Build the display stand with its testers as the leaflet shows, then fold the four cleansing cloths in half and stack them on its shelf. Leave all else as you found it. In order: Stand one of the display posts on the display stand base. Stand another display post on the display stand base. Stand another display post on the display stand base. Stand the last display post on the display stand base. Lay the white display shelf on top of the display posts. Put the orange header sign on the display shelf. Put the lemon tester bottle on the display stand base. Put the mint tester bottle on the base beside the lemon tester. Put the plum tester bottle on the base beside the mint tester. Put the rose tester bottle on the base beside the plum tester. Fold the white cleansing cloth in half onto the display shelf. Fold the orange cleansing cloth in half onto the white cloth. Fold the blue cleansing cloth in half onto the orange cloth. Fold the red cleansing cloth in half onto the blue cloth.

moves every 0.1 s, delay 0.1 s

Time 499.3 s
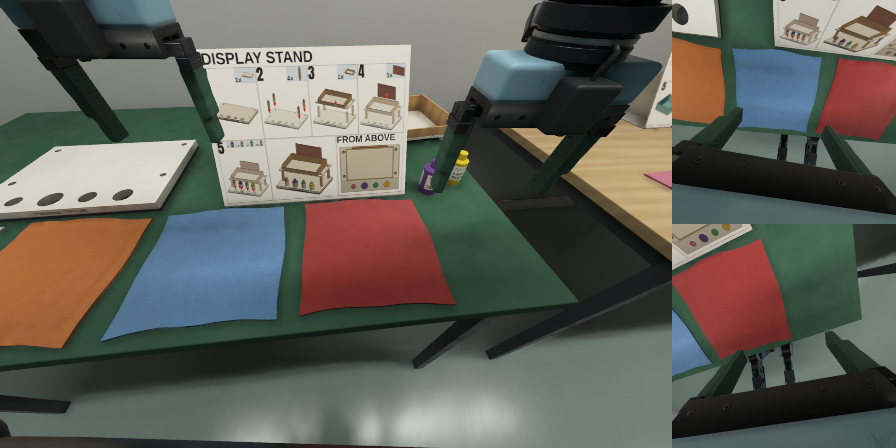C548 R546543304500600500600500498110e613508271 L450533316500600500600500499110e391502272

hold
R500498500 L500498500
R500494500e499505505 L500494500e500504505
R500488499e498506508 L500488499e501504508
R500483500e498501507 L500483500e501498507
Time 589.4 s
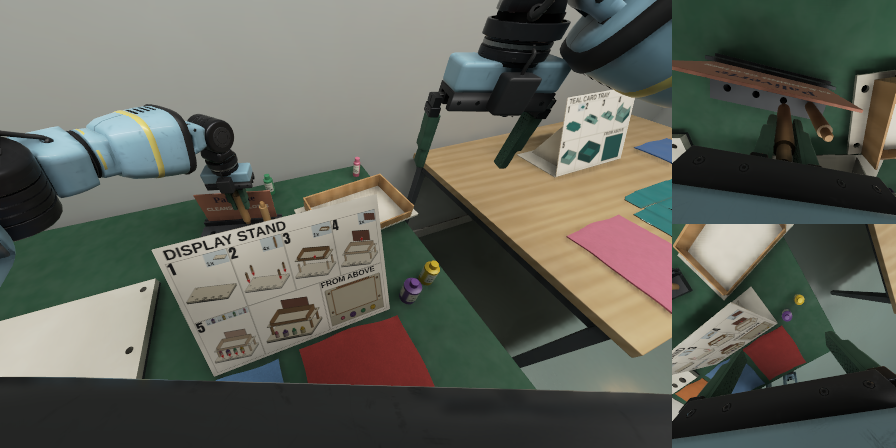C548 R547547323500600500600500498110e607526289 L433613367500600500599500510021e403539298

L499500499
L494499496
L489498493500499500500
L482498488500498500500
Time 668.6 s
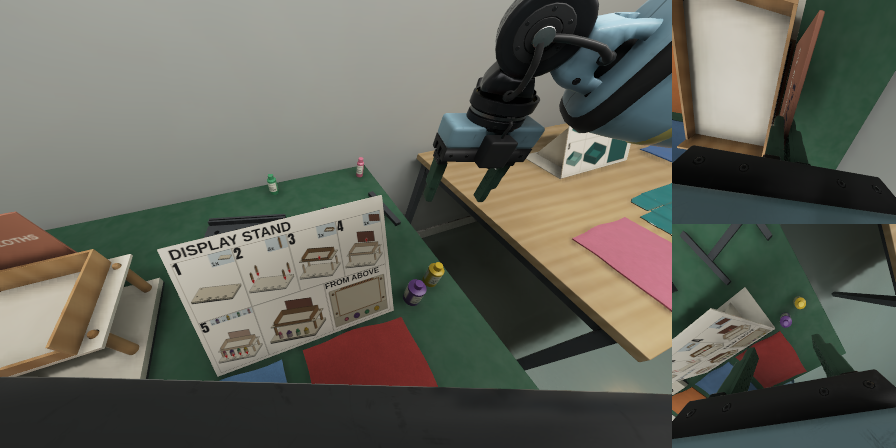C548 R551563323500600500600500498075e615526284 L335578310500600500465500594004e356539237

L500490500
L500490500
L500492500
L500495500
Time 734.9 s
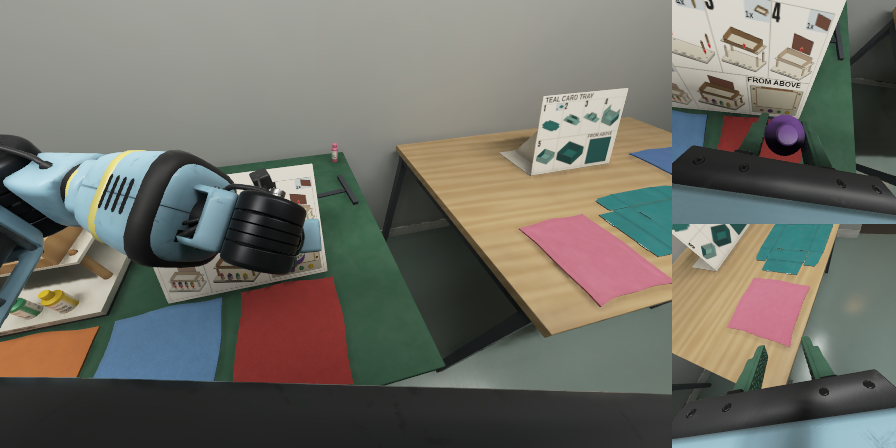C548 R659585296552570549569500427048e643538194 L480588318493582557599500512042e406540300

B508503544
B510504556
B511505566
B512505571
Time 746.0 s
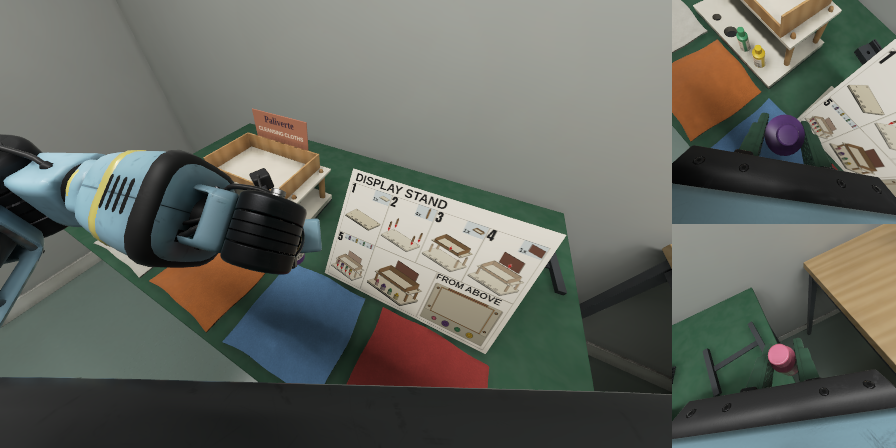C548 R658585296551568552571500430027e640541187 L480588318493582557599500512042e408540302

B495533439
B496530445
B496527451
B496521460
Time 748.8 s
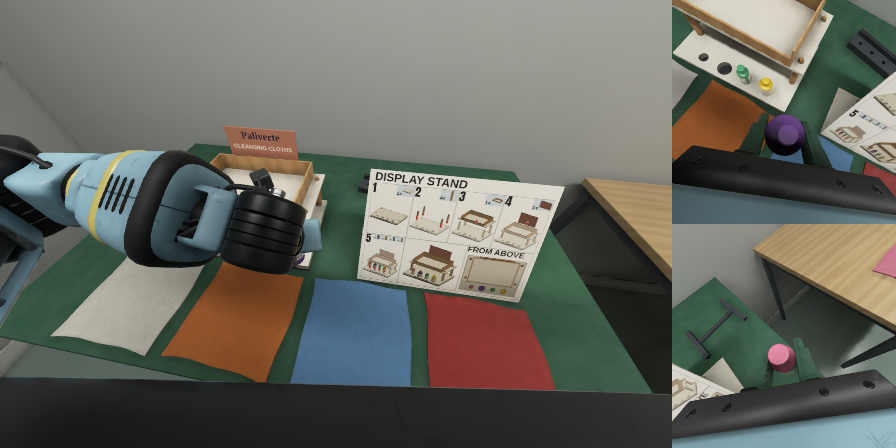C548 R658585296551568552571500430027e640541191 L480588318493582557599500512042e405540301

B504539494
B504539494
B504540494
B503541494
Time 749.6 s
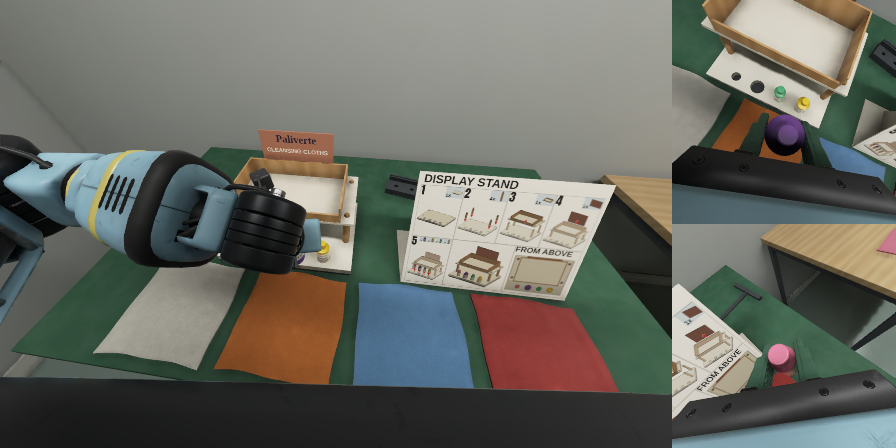C548 R658585296551568552571500430027e640541191 L480588318493582557599500512042e405540301

B504540494
B503540494
B503539494
B504539494
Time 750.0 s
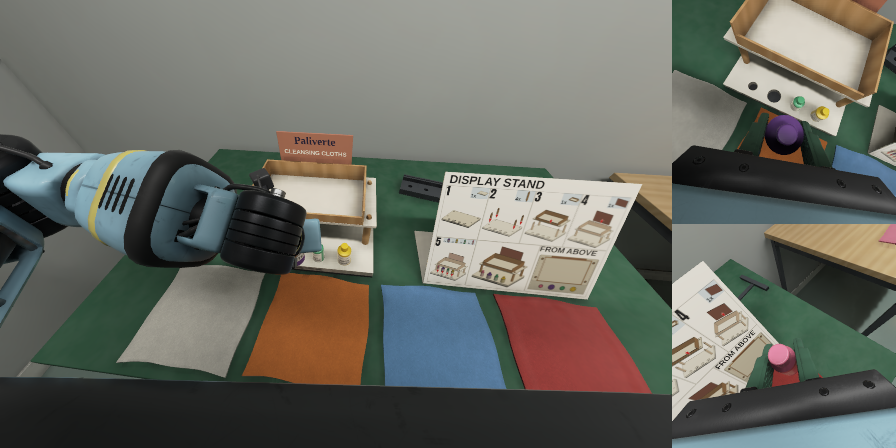C548 R658585296551568552571500430027e640541191 L480588318493582557599500512042e405540301

B504538494
B503537494
B503536494
B503535495
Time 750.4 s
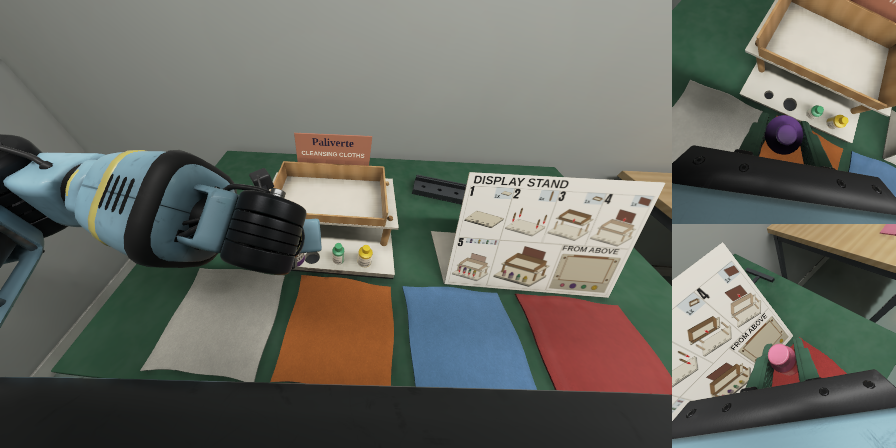C548 R658585296551568552571500430027e640541191 L480588318493582557599500512042e406540300

B503534495
B503532495
B503530495
B502529496
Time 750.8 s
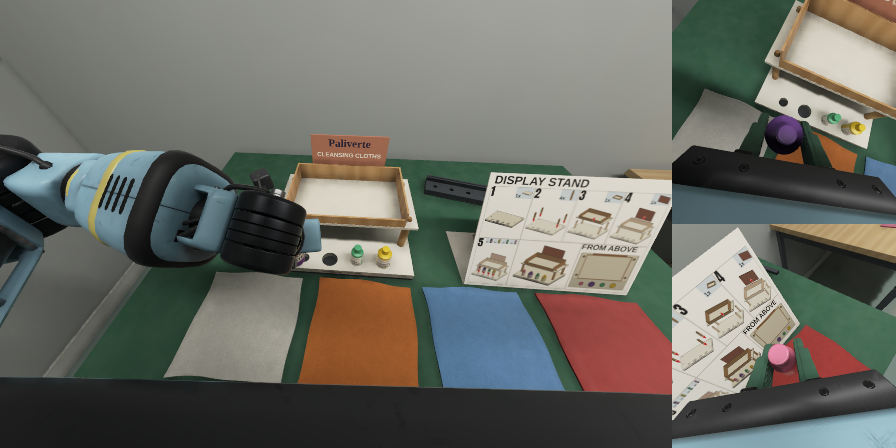C548 R658585296551568552571500430027e641541191 L480588318493582557599500512042e406540300

B502527496
B502526496
B502524496
B502522497
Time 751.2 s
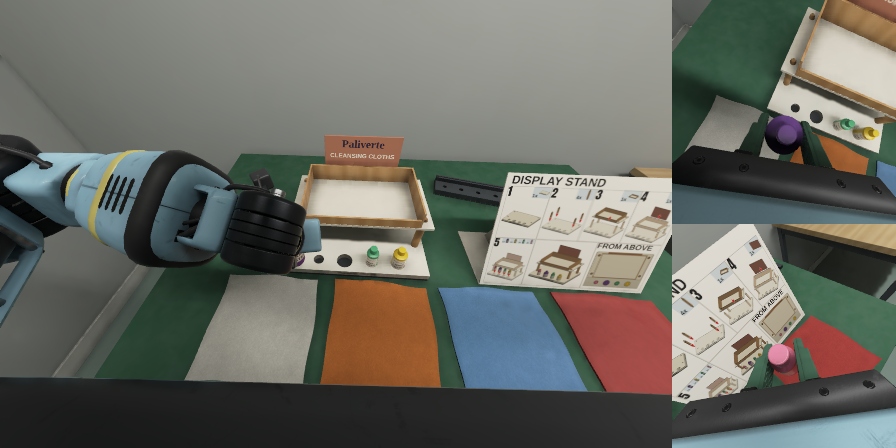C548 R658585296551568552571500430027e641541191 L480588318493582557599500512042e406540300

B502519497
B502517497
B501515498
B501513498
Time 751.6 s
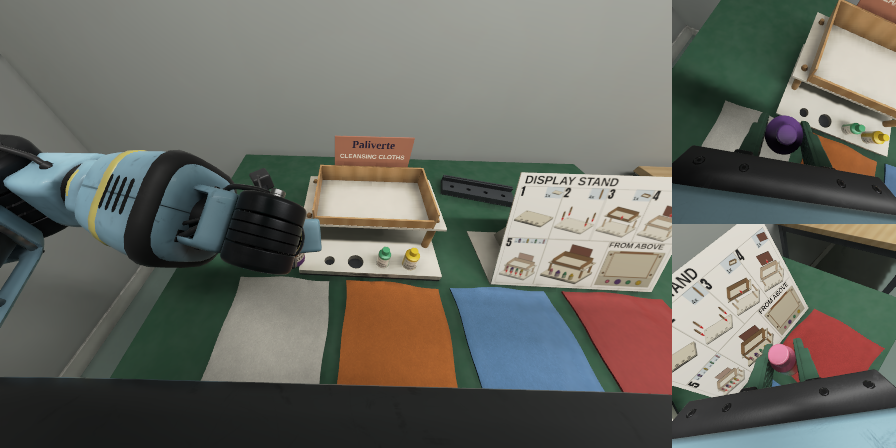C548 R658585296551568552571500430027e641541191 L480588318493582557599500512042e407540300

B501511498
B501509499
B500506500
B500504500
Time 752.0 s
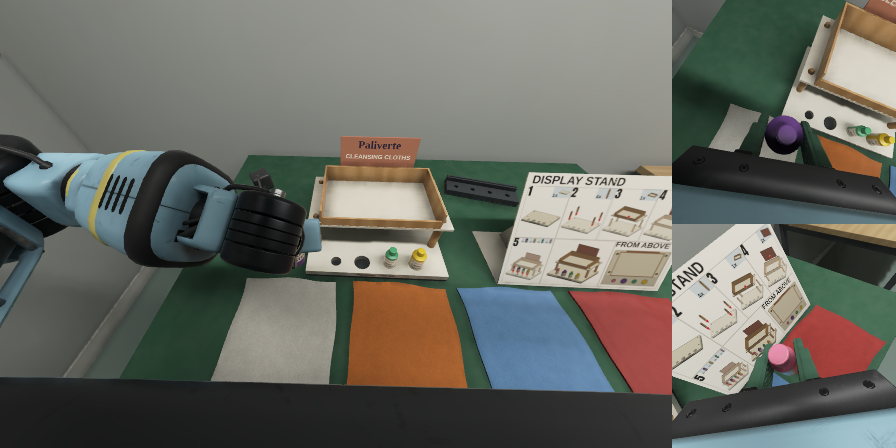C548 R658585296551568552571500430027e642541191 L480588318493582557599500512042e407540300

hold
hold
hold
R494502505500497500500 L505503502
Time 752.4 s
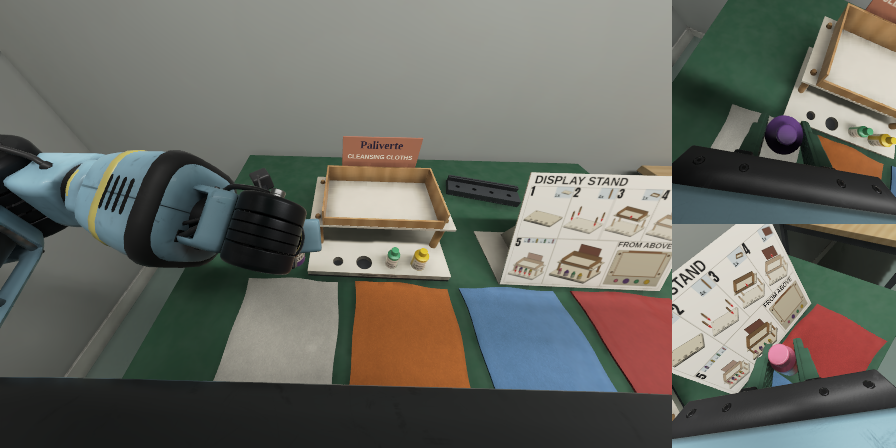C548 R658585296551568552571500430027e642541191 L480588318493582557599500512042e407540300

R486504510500494500500 L509507504500501500500
R478507516500491500500 L515512507500503500500
R472509521500489500500 L520515510500503500500
R469510523500488500500 L522516511500503500500
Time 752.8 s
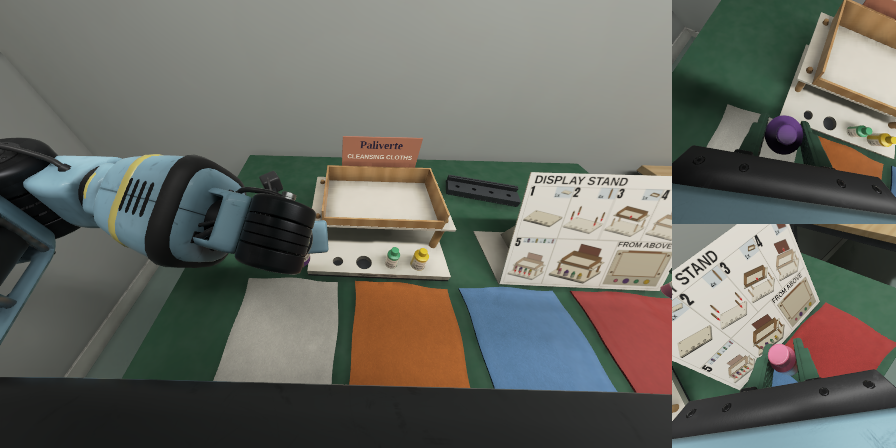C548 R651587301546568557578500437027e644541196 L485592320494582557600500510042e413543302

R469511523500488500500 L521515511500503500500
R469510523500487500500 L521516510500503499500
R469510522500487500500 L521515510500503499500e517506504
R469510522500487500500 L521515510500503500500
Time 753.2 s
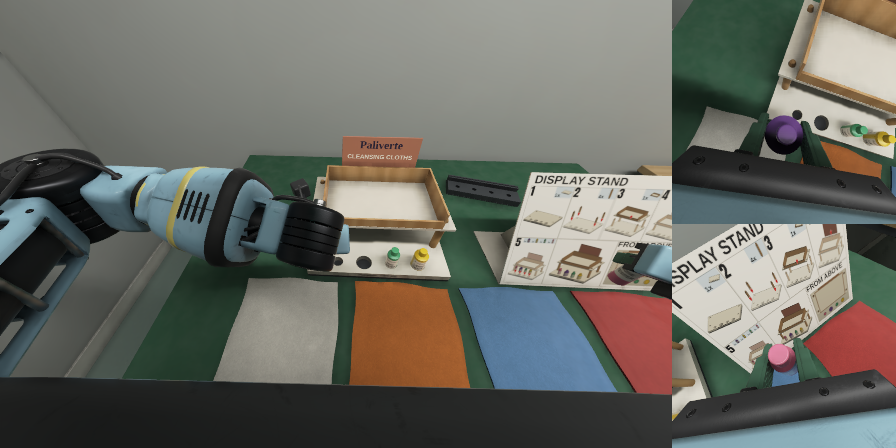C548 R637592311535568565588500453027e646542205 L494599325497582557600500506042e420547304

R469510522500487500500 L521515510500503500500
R469509521500487500500 L522516510500503500500
R467509519500487500500 L521516511500503500500
R465509515500486500500 L519514510500503500500
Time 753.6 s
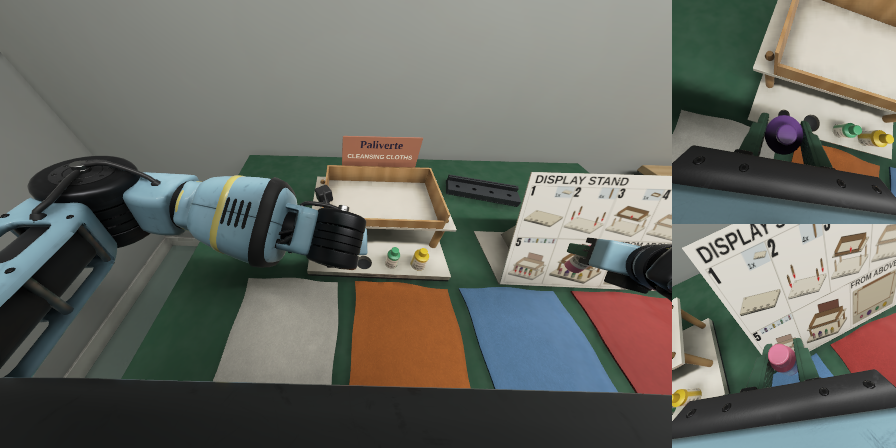C548 R624596320522568570596500470027e647543216 L503606329499582557600500502042e428551305

R463508511500485501500 L516511508500503499500
R461507507500484501500 L515510507
R461507504500484500500 L513510508500502500500e512503500
R461506502500484500500 L513509508500502500500e512501500
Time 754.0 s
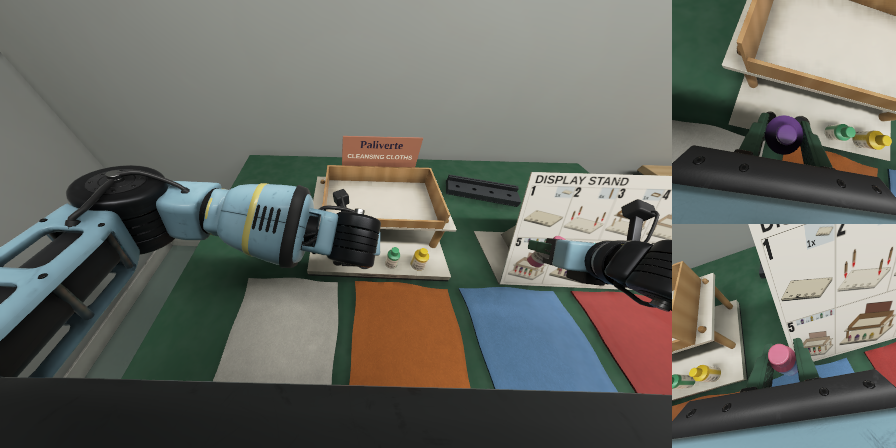C548 R608599324505568573600500493027e647545223 L510611333501582557600500498042e434554305

R461507502500484500500 L513509508500502500500
R461507502500484500500 L513510507500502500500
R460507502500484500500 L513509508501502500500
R460506502500484500500 L513509508500502500500
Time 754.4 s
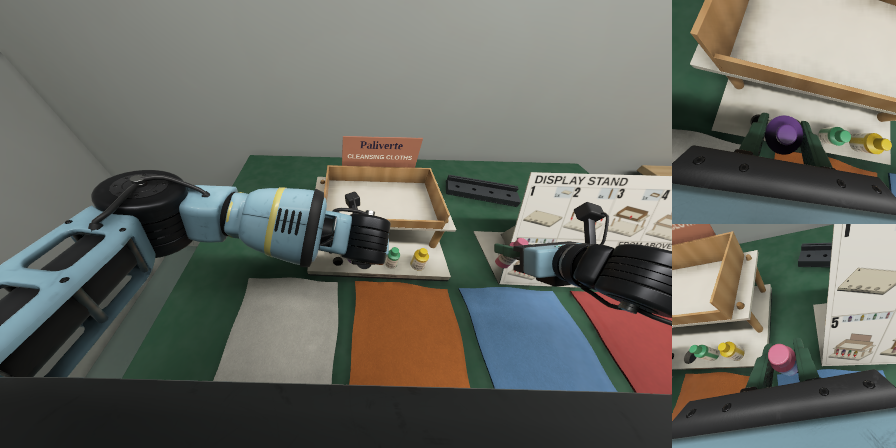C548 R591602325488568572599500516027e647547230 L516616337503582557600500495042e439556305

R460507501500484500500e497503522 L512511507500502500500
R461506501500484501500 L510514506
R462504501500485500500 L508517505
R469504500500488500500 L506515504
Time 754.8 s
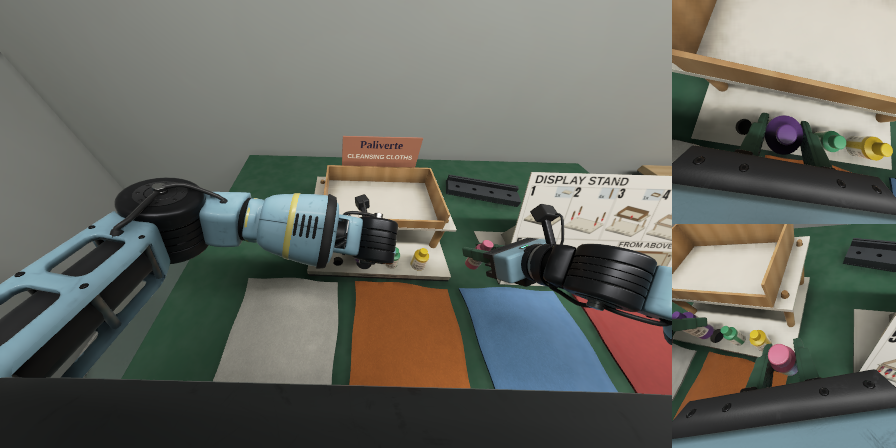C548 R574605326471568567592500539027e645548239 L521621339504582557600500493042e443559304

R477503500500491500500 L503512502
R488501500 L501506500e501500499
hold
L500499500
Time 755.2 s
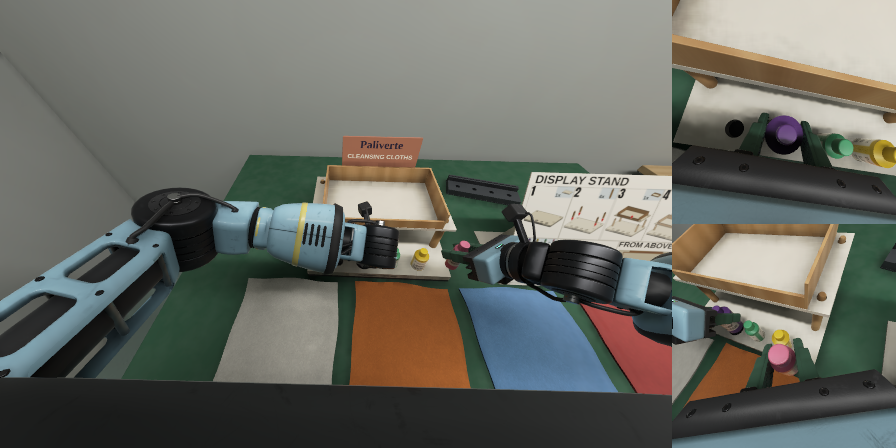C548 R565606326465568564587500549027e644549244 L522625340504582557600500493042e444561304

R501501499
hold
hold
L500500499
L500501498
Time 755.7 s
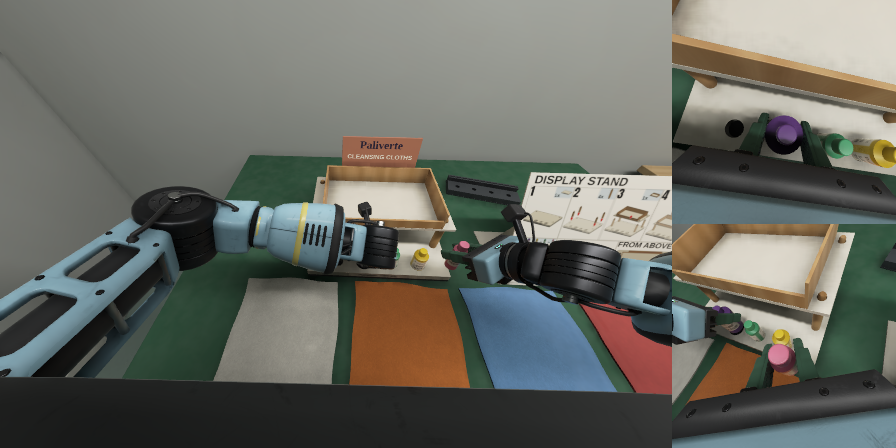C548 R566606326465568564587500548027e644550244 L522626340504582557600500493042e444561304

L500503498
L500504499
L500504500
L500504500
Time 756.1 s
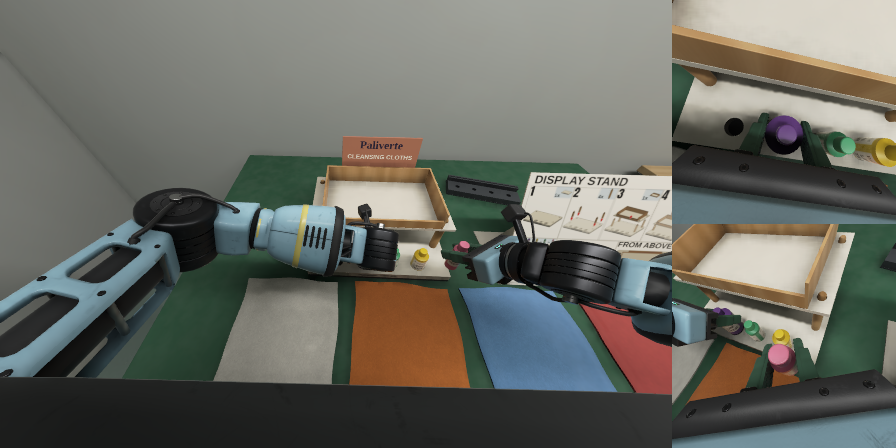C548 R566606326465568564588500548027e644550244 L522627340504582557600500493042e445562304

L500504500
L500504500
L500504500
L500504500
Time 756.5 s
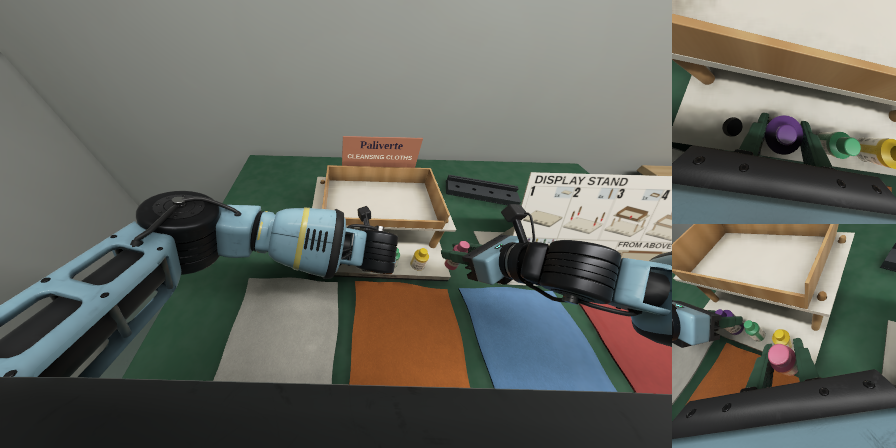C548 R566606326465568564588500548027e644550244 L522629340504582557600500493042e445563303

L500504500
L500504499
L500504499
L500504500
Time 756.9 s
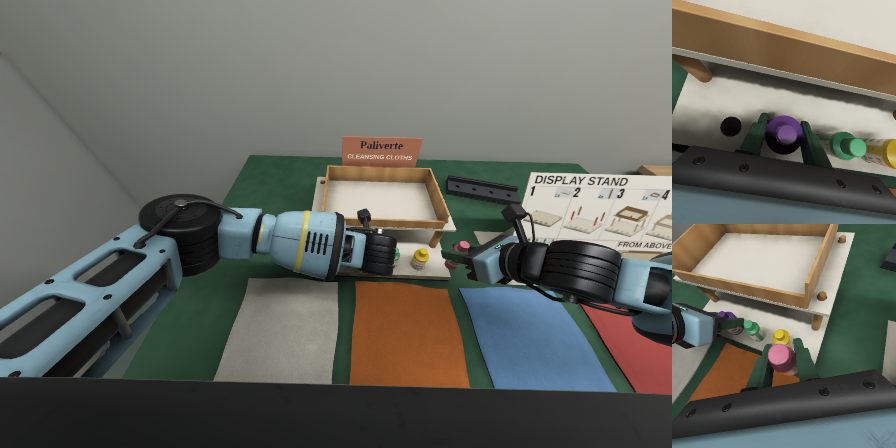C548 R566606326465568564588500548027e644550244 L522631340504582557600500493042e445564303

L500504501
L500500500
hold
hold
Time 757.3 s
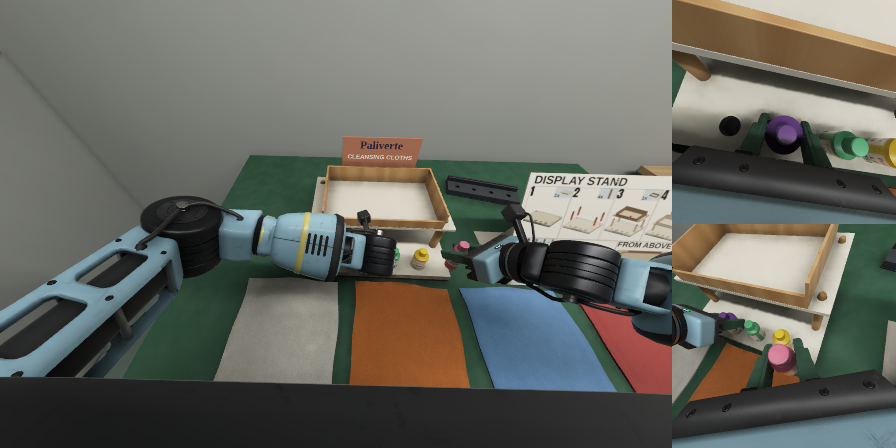C548 R566606326465568564588500548027e644550244 L522631340504582557600500493042e445565303

hold
hold
hold
L500500501500500500515
hold
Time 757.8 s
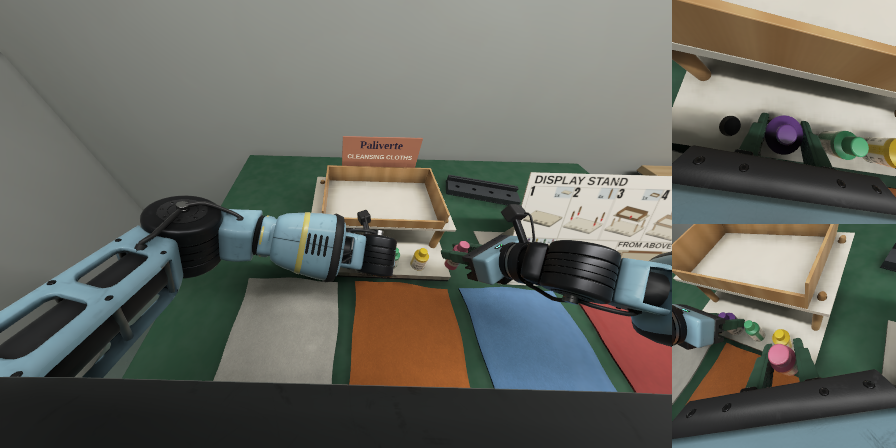C548 R566606326465568564588500548027e644550244 L522631340504582557600500493043e445564303

hold
hold
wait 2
R498500500500501500500 L499494495
R496500500 L499487490
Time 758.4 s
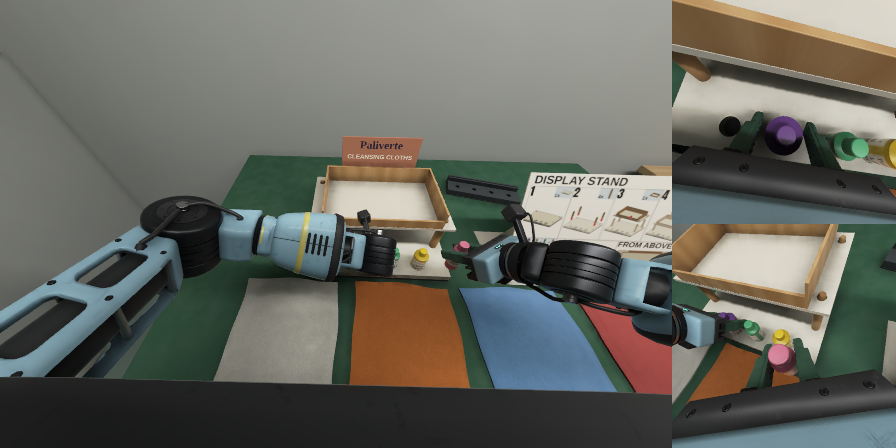C548 R566606326465568564588500548027e644550244 L522631340504582557600500493057e445564303

R494499500500502500500 L499478485
R492499501500503500500 L497474481500501500500
R488500501500504500500 L490474482500502500500
R483500502500505500500 L482478486500503500500e478484504
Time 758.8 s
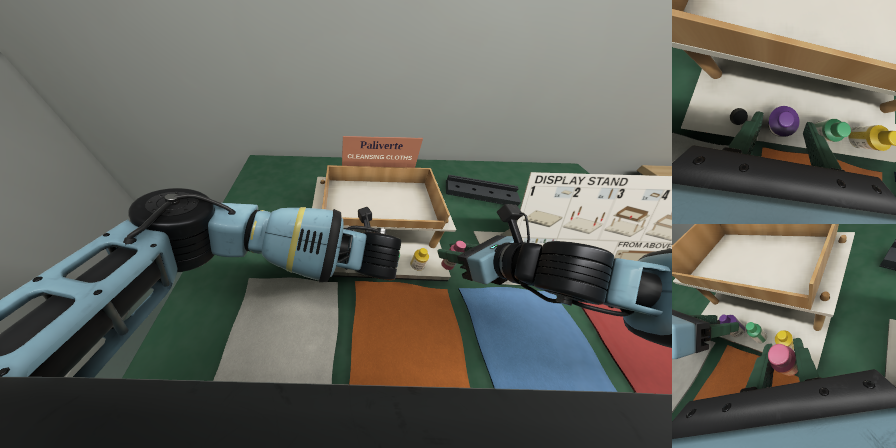C548 R563606326467568565589500545027e642551248 L521621333505582557600500492057e441560304

R479500503500507500500 L473485491499505500500e469485502
R477500502500507500500 L467491496499506500500e462489499
R476499502500507500500 L465493499500506500500e458491497
R477500502500507500500 L465494498500507500500e459492495
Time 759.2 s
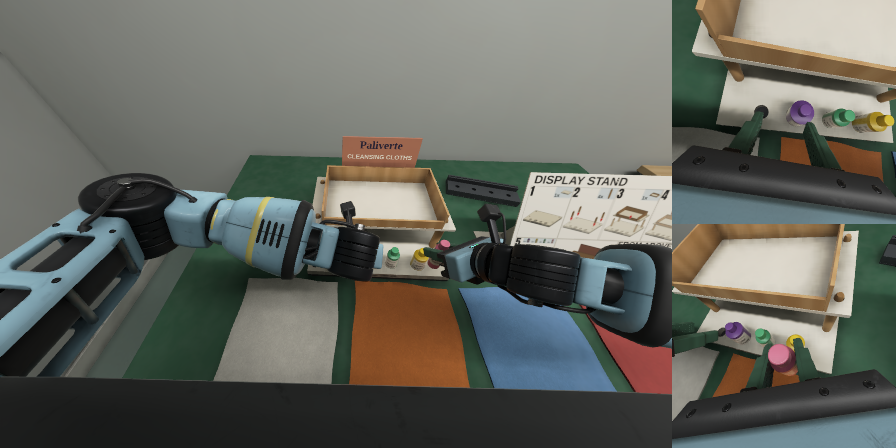C548 R554606327473568568593500536027e637555259 L509615330509582557599499485057e425555304

R478501503500506500500 L465494498500507501500e458491492
R477500503501506500500 L466493499500506500500e459491489
R477500503500507500500 L466494499500506500500e459491487
R476502503500507500500 L466497498499507500500e460493485
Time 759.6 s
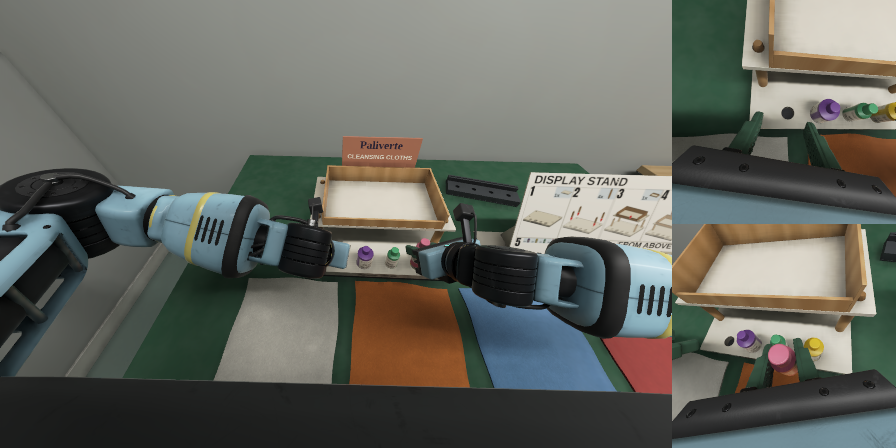C548 R544606328480568571596500527027e628559271 L494612329515582556597499475057e407551300

R472503505500506500500 L469497499499507500500e464493484
R468505506500505500500 L473498500500506500500
R466506507500505500500 L475500501500506500500
R466507507500505500500 L476501501500507500500
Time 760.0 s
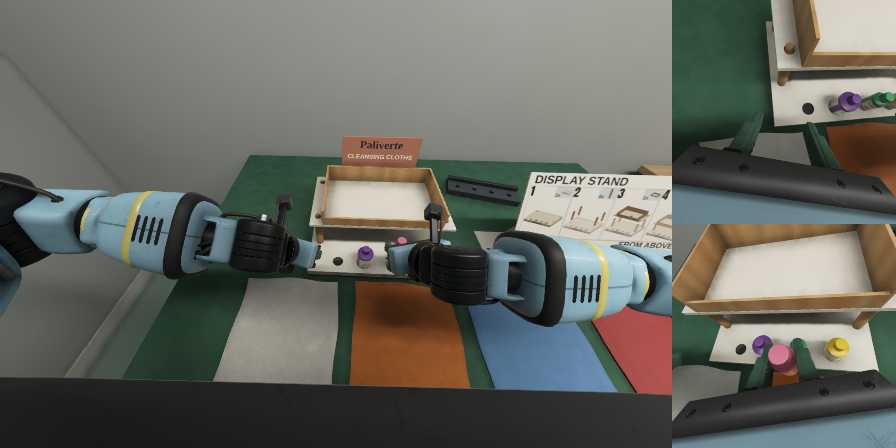C548 R532608330486568572598500519027e614564283 L481611329520582554594499466057e393548293

R465507507500505500500 L475502500500507500500
R466507507500505500500 L475502500500506500500
R466507507500505500500 L476501500500506500500e476493480
R467507507500505500500 L476501501500507500500
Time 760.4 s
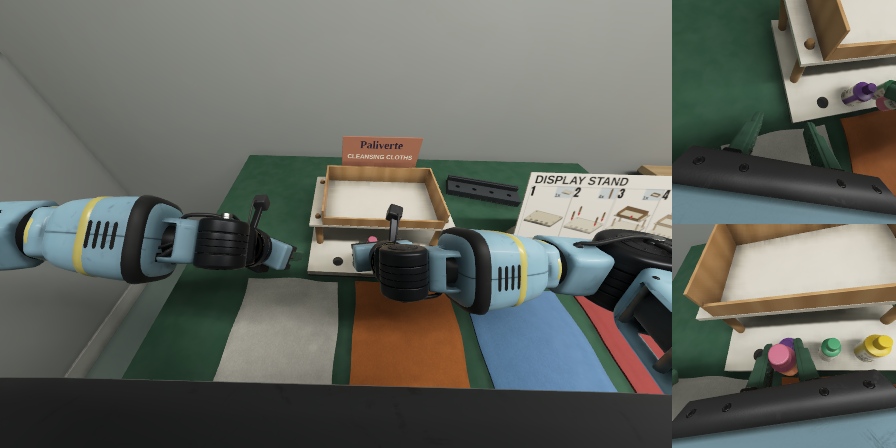C548 R517611333492568572599500511027e596569292 L470612329525582552590500456057e381547284

R469510508500505500500 L476501501500507500500
R471514510500504500500e464502510 L478501500500506500500
R479521513e474497508 L484501500500505500500
R489526515500501500500e485501503 L491500500500504500500
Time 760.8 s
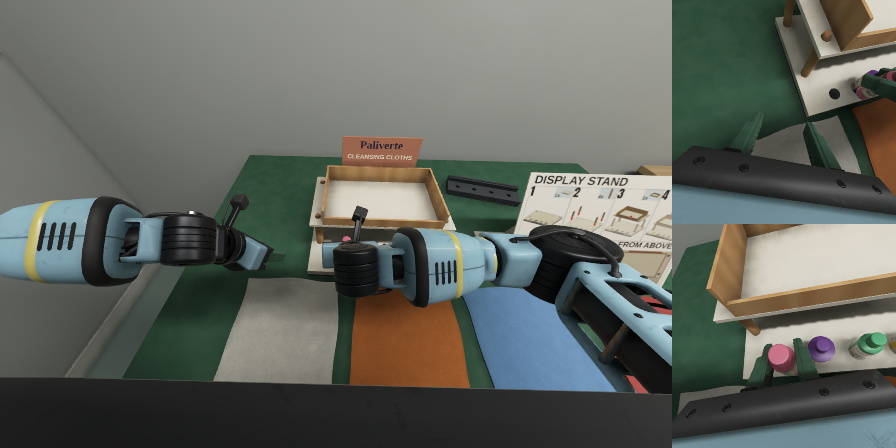C548 R504616337497568573600500504027e581571297 L461612329530582549585500448057e374545276

R496526513e492506500 L495500500499503500500
R498518510e495501501 L497500500500502500500
R499509505e497498501 L498501500500501500500
hold
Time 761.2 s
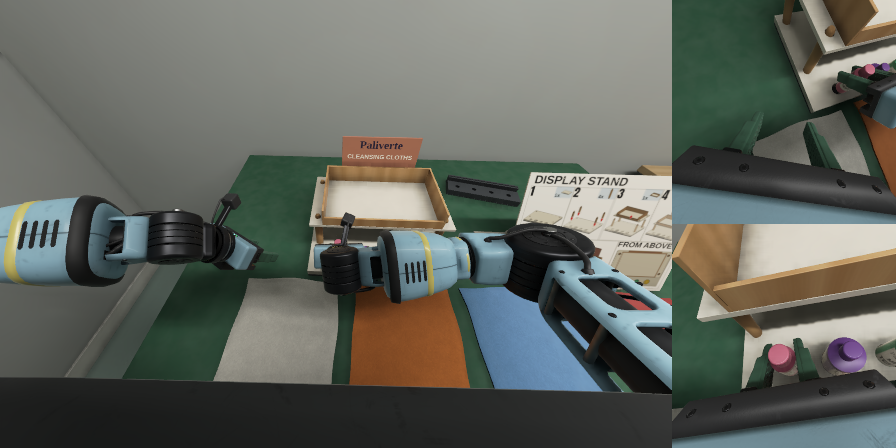C548 R501626342498568573600500503027e578572297 L458612329532582548583500444057e372545274

hold
hold
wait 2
R500501500
R500503500
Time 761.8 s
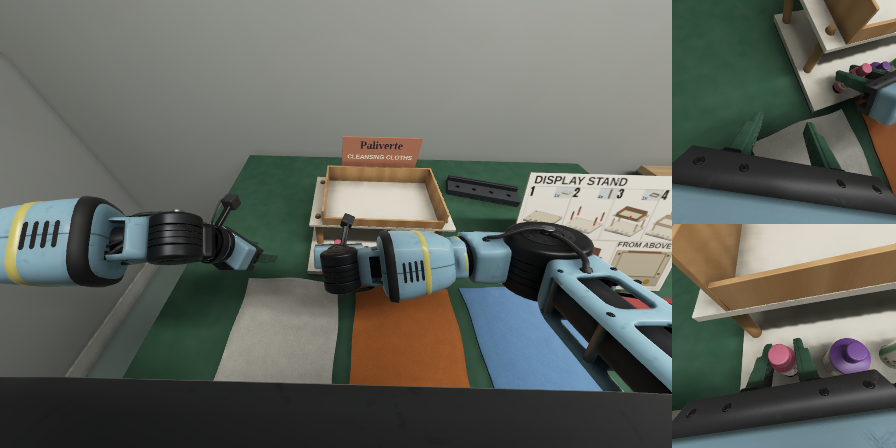C548 R502626343497568573600500504027e578572297 L458612330532582547583499444057e372545274

R500504500
R500504500
R500505500
R500505499e498498502
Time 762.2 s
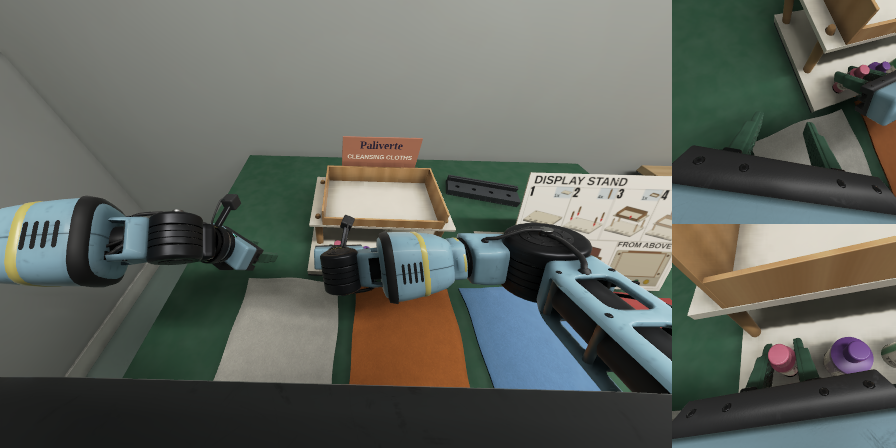C548 R502628343497568573600500504027e578573297 L458612330532582547583499444057e372545274

R500505499e498494503
R500504500e497493503
R500504501e498495502 L500499500
R500505500
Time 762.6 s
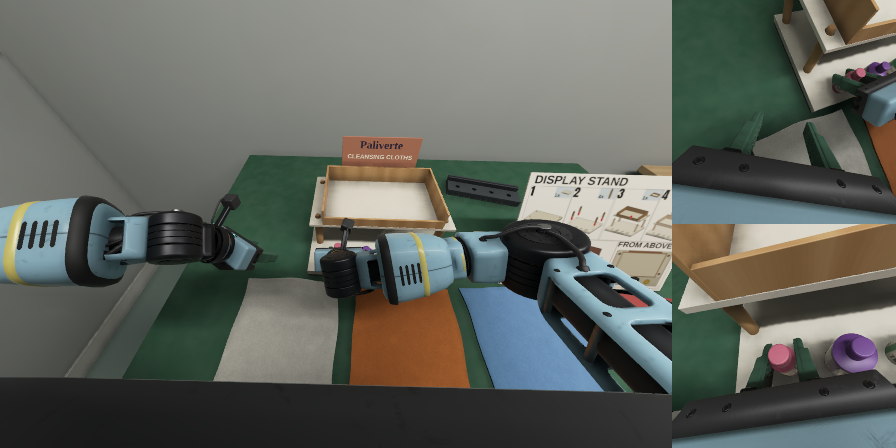C548 R502629342497568573600500504027e577570298 L458612330533582548583499444057e372545274

R500505499
R500504499
R500504500
R500505500
